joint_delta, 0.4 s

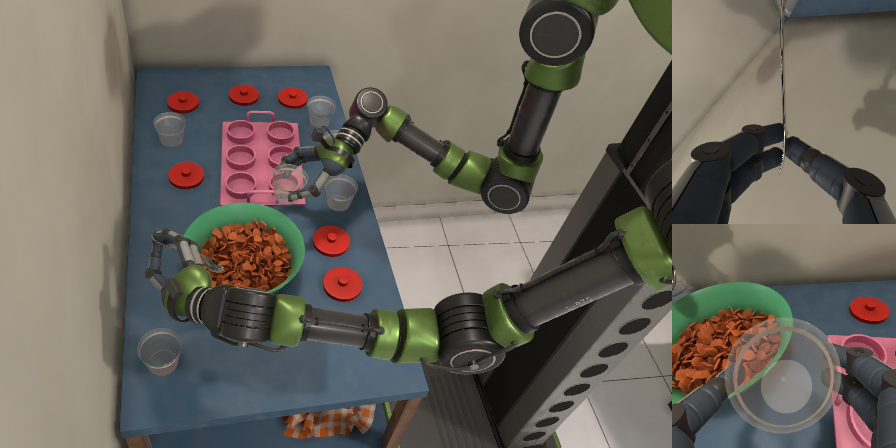R joints 33 -11 118 64 -93 41, 513 -297 925, 82 9 -56, 11 -99 0, 63, tips 0 -41 145, 12 40 146, -12 38 146. L joints -10 30 70 36 -42 -98, 769 -64 1030, 36 -93 0, 72 28 -63, 0, tips 0 7 144, 12 -6 146, -12 -6 146. Torso joints 618. Base. Camera 674 610 1839, -20 -64 -75, -98 18 11

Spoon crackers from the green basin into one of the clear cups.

R499500500499501500485t500509499i500492499m500492499 L507513441532509482500t500479489i500525483m500526483 B500500500
